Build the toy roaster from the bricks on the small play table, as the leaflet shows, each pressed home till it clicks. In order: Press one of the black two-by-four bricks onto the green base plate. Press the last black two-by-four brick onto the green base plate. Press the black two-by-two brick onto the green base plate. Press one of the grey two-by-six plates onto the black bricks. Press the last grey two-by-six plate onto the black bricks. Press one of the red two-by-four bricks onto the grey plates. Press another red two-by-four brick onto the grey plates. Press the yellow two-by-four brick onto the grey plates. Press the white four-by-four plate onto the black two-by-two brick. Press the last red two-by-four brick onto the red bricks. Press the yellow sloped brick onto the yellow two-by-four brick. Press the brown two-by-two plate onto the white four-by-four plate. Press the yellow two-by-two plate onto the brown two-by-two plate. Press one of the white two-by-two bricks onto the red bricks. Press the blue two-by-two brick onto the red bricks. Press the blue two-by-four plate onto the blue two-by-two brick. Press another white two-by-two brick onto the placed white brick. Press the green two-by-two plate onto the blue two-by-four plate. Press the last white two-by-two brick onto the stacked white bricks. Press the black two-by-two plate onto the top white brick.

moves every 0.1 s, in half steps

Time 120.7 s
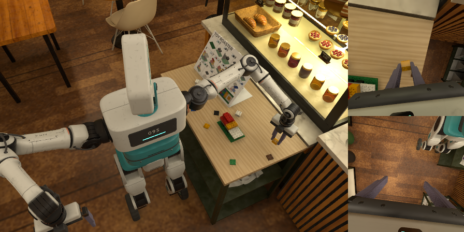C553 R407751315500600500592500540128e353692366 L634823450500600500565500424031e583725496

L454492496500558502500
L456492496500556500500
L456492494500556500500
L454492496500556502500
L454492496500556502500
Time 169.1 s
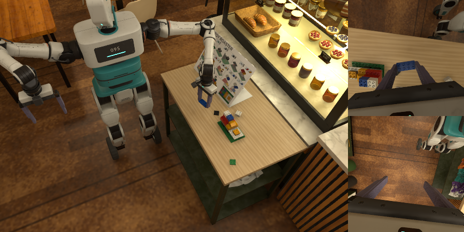C553 R351751442500600500592500539128e297692494 L540815512499600500432500574063e543737587

L549472464500446498500
L552474460500446498500
L554480461500446498500e501498460
L554482461500446498500e500498460
L554486461498446498500e500498454
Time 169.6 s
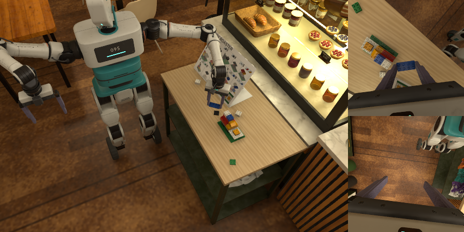C553 R351751442500600500592500539128e297692494 L555808501499600500404499529063e543737575

L556492461498446498500
L558496461500446498500
L556502461500446498500
L551508462498448498500
L545512468498454498500
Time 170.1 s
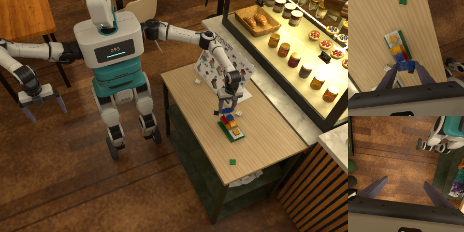C553 R351751442500600500592500539128e297692494 L570808491499600500403499477063e541738560

L534516477500464498500
L521516484500476498500
L511510493498488498500
hold
L500500500
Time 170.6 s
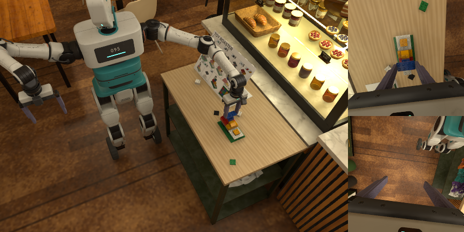C553 R351751442500600500592500539128e297692494 L575811487500600500410500457063e540740554

hold
hold
hold
L500506500502502500500
L500512498
L500512498
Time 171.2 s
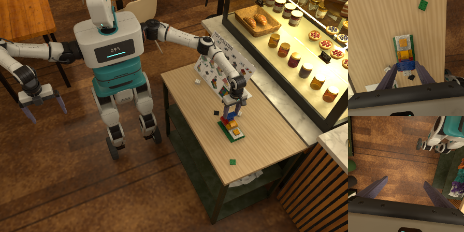C553 R351751442500600500592500539128e297692494 L575813487500600500409500459063e539740553

L500510500
hold
L500504500
L502506500
L500508500
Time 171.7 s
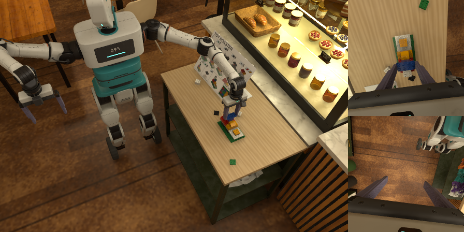C553 R351751442500600500592500539128e297692494 L575814487500600500409500458063e539741552

L500510500
L500516500
L500522500
L500524500
L500522500
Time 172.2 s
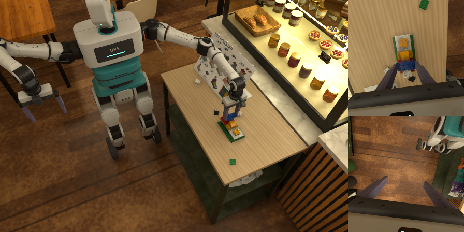C553 R351751443500600500592500539128e297692494 L575815487501600500409500458063e539741552

hold
hold
L500512500
L500502500502500500513
L500500500
hold
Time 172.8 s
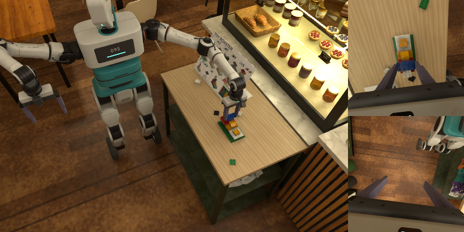C553 R351751442500600500592500539128e297692494 L575815487500600500409500459063e539741552

hold
hold
hold
L500496500
L500486500
L497476508500502500476
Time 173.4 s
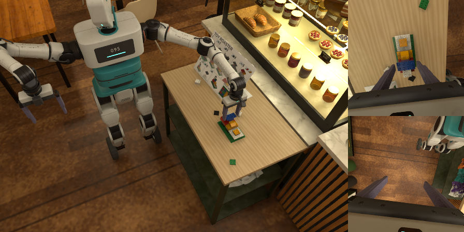C553 R351751442500600500592500539128e297692494 L575815487500600500409501458076e539741552

L482480541500512500500
L465492579500520502500
L457504599500524502500
L455512600500524502500
L453516598500524502500
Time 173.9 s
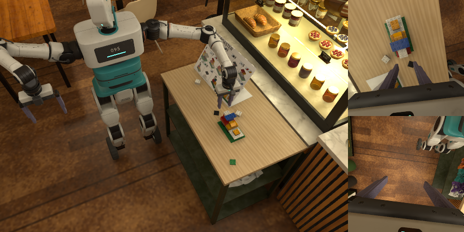C553 R351751442500600500592500539128e297692494 L567812507501600500403501475052e543738578

L453518598502524502500
L453520600502524502500
L453520600500526502500
L455520598500526502500
L455518598502524502500
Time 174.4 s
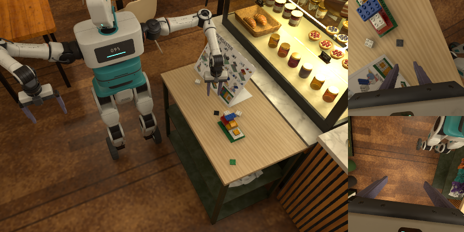C553 R351751442500600500592500539128e297692494 L554817534501600499400501499052e538730606

L455520598502524502500
L455520598502524502500
L455518598502524502500e454460566
L455518596500524502500e448462564
L460518591500522502500e449462554
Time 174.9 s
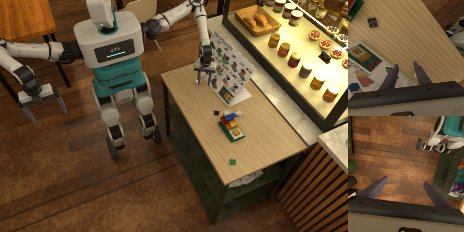C553 R351751442500600500592500539128e297692494 L542822559501600500402501520052e526718625

L463516583502520502500e454464542
L473516562500516500500
L482514543500510500500
L490508521
hold
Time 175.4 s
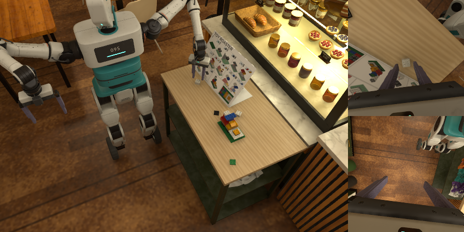C553 R351751442500600500592500539128e297692494 L534826576501600500406501534052e517711632

hold
L502518502502502500500
L502534502
L500536500
L500532498
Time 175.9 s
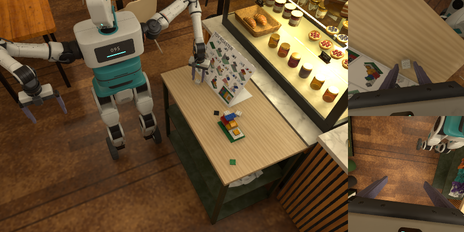C553 R351751442500600500592500539128e297692494 L534832577500600501406500535052e521714630

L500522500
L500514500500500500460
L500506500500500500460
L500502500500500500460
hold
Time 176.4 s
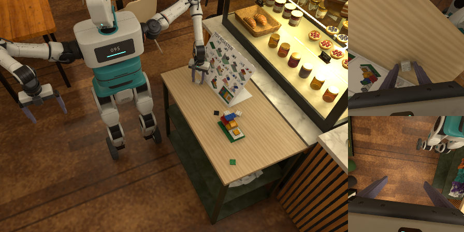C553 R351751442500600500592500539128e297692494 L534836577500600501406500535052e523715628

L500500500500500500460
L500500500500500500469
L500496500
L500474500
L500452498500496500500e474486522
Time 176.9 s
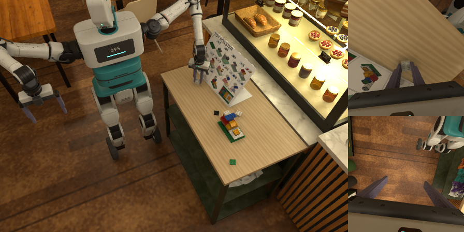C553 R351751442500600500592500539128e297692494 L535833577500600501406500535031e521714629

L505446492500476502500e474490524
L509446485500454502500e480496518
L514450481500446500500
L516452477500446500500
L516450475500444500500
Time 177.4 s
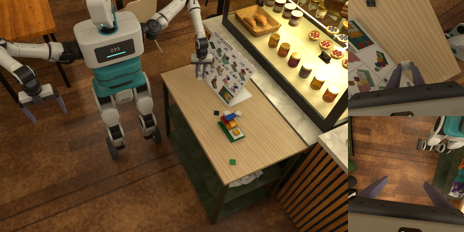C553 R351751442500600500592500539128e297692494 L537819572500600500400500496031e517712633

L514452477500446500500
L512460483500454500500
L509470487500466500500e500506504
L505484492500482500500
L502494496500494500500
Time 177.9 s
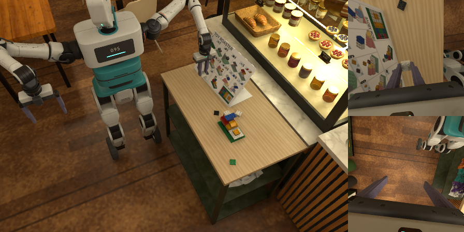C553 R351751442500600500592500539128e297692494 L540809568500600500409500460031e517713634

hold
hold
B501500500
B506500500
B516500500
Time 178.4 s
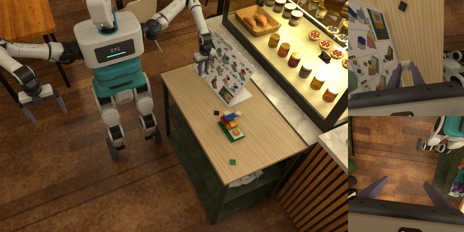C553 R352751441500600500592500539128e298692493 L541808567500600500409500459031e517713633

L500502498 B528500500
B538500501
B547500501
B554500500
B559500500
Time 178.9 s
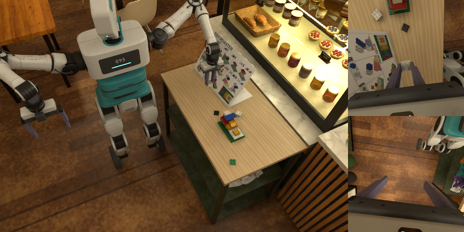C553 R362751418500600500592500539128e307692473 L551809544500600500409500459031e526713612

B563500501
B564500501
B563500501
B561500501
B556500501
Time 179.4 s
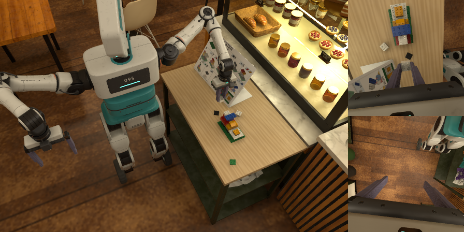C553 R376751385500600500592500540128e321692440 L565809512500600500409500459031e539713580

B550500500
B542500500
B532500500
B522500500
B511500500
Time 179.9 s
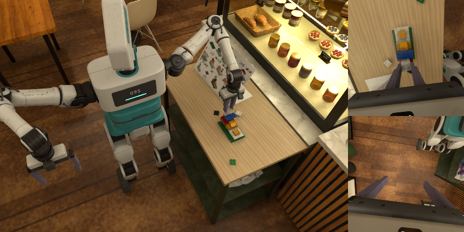C553 R384751368500600500592500540128e329692420 L572809494499600500409500459031e548713560

hold
hold
L498504504 B500500500
L498510502
L498514500
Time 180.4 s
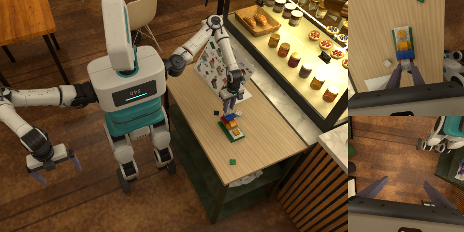C553 R384751368500600500592500540128e330692419 L572810495500600500409500459031e548713560

L500514500
L500508500
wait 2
L500500500
hold
L502502498
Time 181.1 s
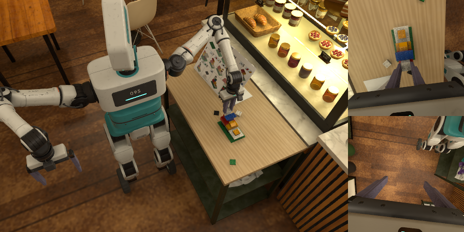C553 R384751368500600500592500540128e330692419 L572812495500600500409500459031e549713559

L502502498500500498500
hold
hold
L500504500
L500508500
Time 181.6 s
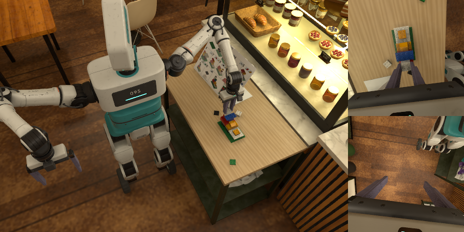C553 R384751368500600500592500540128e330692419 L572812495500600500409501459031e549713559

L500510500
L500516500
L500520500
L500522500500500502500
L500524500
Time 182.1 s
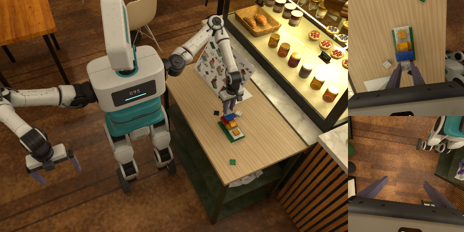C553 R383751368500600500592500540128e330692419 L572812495501600500409501459031e549713559

hold
hold
L500512500
L500502500
L500498500
L500494500
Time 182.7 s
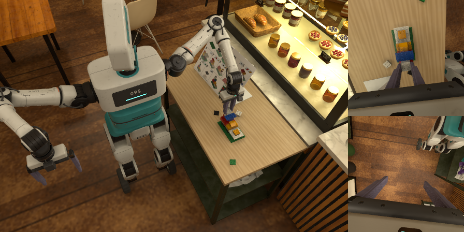C553 R384751368500600500592500540128e330692419 L572812494500600500409500459031e549713559

hold
hold
hold
L500502498
L500504498
L500506498
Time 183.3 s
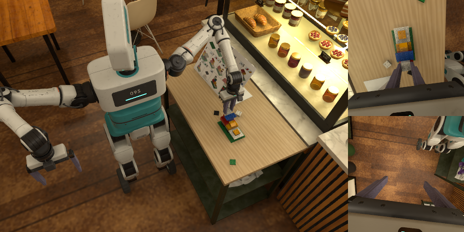C553 R384751368500600500592500540128e330692419 L572812494500600500409500459031e549713559

L500508500
L500510500
L500514500
L500518500
L500516500
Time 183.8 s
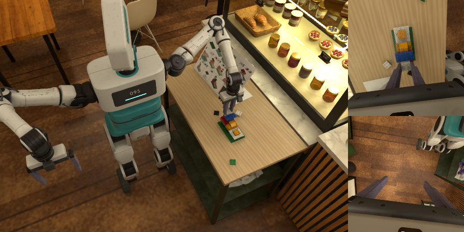C553 R384751368500600500592500540128e330692419 L572813494500600500409500459031e550713558

L500516502
hold
hold
L500508500
L500500500500500500513
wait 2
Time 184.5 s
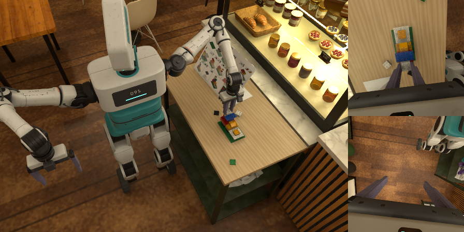C553 R384751368500600500592500540128e330692419 L572813494500600500409500459031e550713558

L500498500
hold
L500500500
L500498500
L500482500e491502511
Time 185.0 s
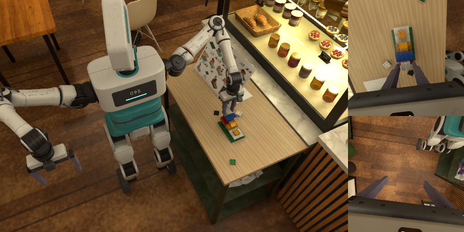C553 R384751368500600500592500540128e330692419 L572812494500600500409500459044e550713558

L501466494500502500508
L502474458500510500500
L504492418500516500500
L503510400500520500500
L503522400500522500500
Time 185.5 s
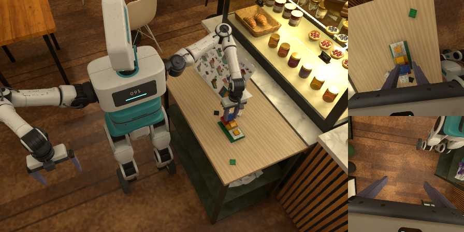C553 R384751368500600500592500540128e330692419 L573810476500600500404500471044e559719550

L503528402500522500500
L501530402500520500500
L501530402498520500500
L501532402498522500500
L501532404500522498500
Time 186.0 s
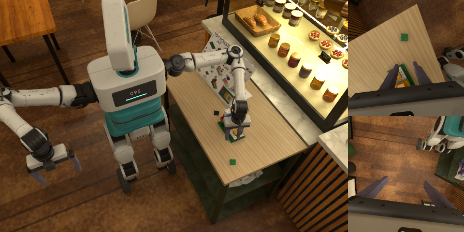C553 R384751368500600500592500540128e330692419 L573818449499600500400500491052e572734525

L501532404498520498500e515544407
L503530408498518500500e508534414
L502526418498518500500
L502522438498514498500
L502518460498510498500
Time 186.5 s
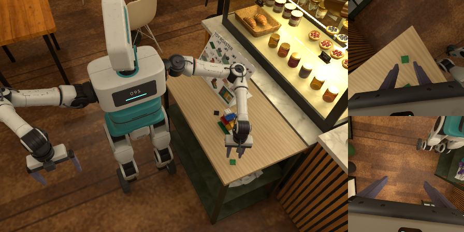C553 R384751368500600500592500540128e330692419 L573826427500600501400500507052e574744502

L500510480
L501502494
hold
hold
L502518500500502500500
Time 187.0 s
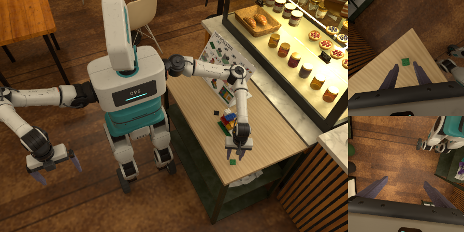C553 R384751368500600500592500540128e330692419 L574827426500600500400500509052e574745500

L502534498
L500538500500502500500
L500534500
L500524500
L500514500
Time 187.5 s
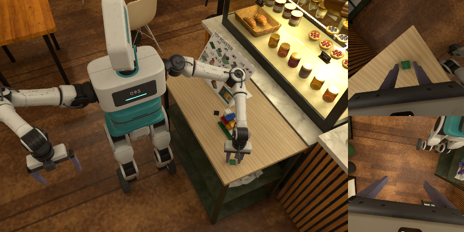C553 R384751368500600500592500540128e330692419 L574835426500600500401500510052e573748498

L500506500
hold
L500500500
L500500500500500500460
L500500500500500500460
L500500500500500500460
hold
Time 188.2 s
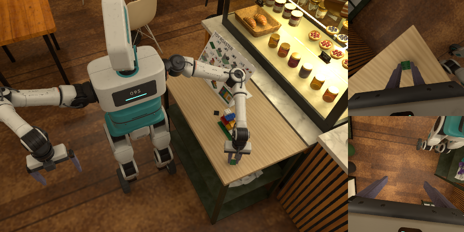C553 R384751368500600500592500540128e330692419 L574836426500600500401500510025e573748498

L500500500500500500469
hold
L500486500
L500462500
L502448518500494500500
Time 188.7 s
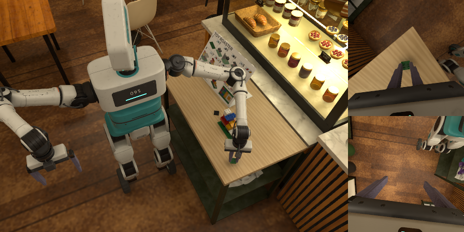C553 R384751368500600500592500540128e330692419 L574830426500600500400500510025e573747499

L503450553500486500500
L503456577500480500500
L502462587502478502500
L502466589502478502500
L502466589502478500500
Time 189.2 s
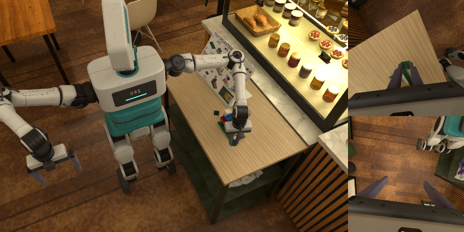C553 R384751368500600500592500540128e330692419 L575819448501600499401501490025e573737519

L502466589500480502500
L502466589500480502500
L502466589502478502500
L502466589502478500500e459458575
L502470585502480500500
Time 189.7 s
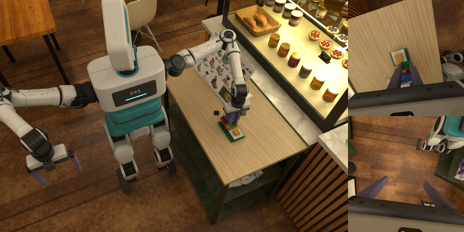C553 R384751368500600500592500540128e330692419 L575809473501600499405501470025e564723543

L503472579502480502500
L502480568502484502500
L501492550500488500500
L501498530
L501500512502498500500
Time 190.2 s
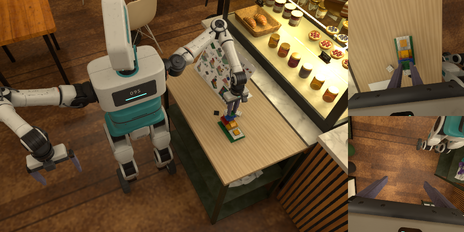C553 R384751368500600500592500540128e330692419 L575806487500600499409500459025e553716555

L500500502
hold
hold
L500504498
L502512496
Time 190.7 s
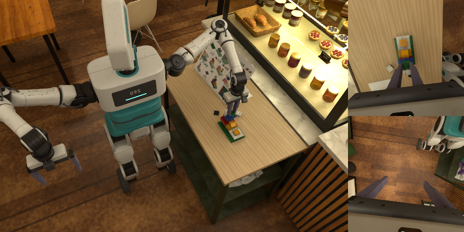C553 R384751368500600500592500540128e330692419 L575806487500600500409500459025e554716555

L502520496
L500526500498500500500
L498518502
L500508502
L500506502
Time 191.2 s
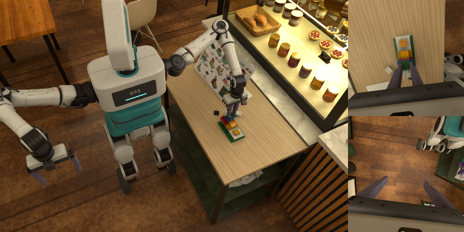C553 R384751368500600500592500540128e330692419 L575811486500600499409500459025e555716554

L500506500
L500510500
L500514500
L500516500
L500516500
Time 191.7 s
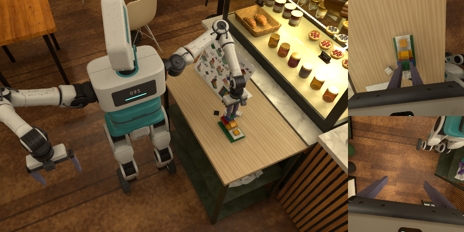C553 R384751368500600500592500540128e330692419 L575812486501600499409500459025e555716553

L500516500
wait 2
L500508500
L500500500502500502513
L500498500
L500498500500500500500
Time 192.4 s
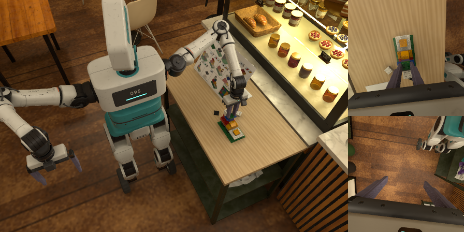C553 R384751368500600500592500540128e330692419 L575812486500600500409500459038e555716553

hold
L500498500
L500486500e495504506
L506474503500498500514e491502511
L535474515500486500500e491500509
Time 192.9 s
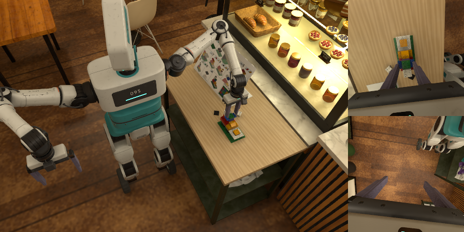C553 R384751368500600500592500540128e330692419 L576809487500600500409500458052e554716555

L567480530500472500500e493500507
L581494538500466500500
L578510543500466500500
L556536549500466500500
L529558553500468500500
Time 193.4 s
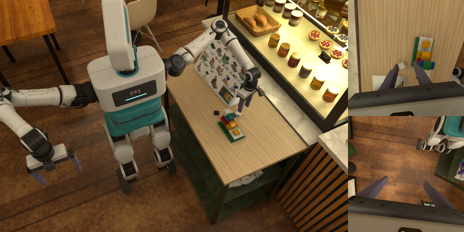C553 R384751368500600500592500540128e330692419 L594810498500600500426499433052e554716555

L506566549500470498500
L490566541500472498500
L487554529500478498500e498504504
L493536515500484498500
L495518506500492500500
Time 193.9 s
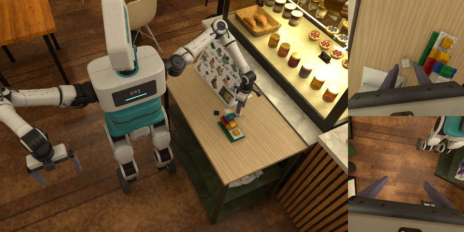C553 R384751368500600500592500540128e330692419 L594825507501600499444500417052e553716556

L498506504
hold
L500500500
L500502500
L498518500502498500500
L498532500502496500500
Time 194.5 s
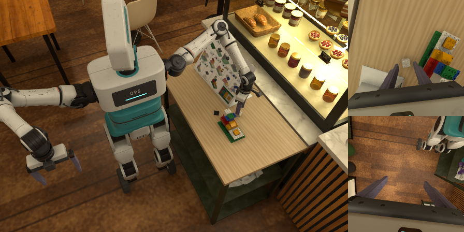C553 R384751368500600500592500540128e330692419 L593827508500600500445500417052e554717555

L500536500500496500500
L502532500
L500522500
L500514500
hold
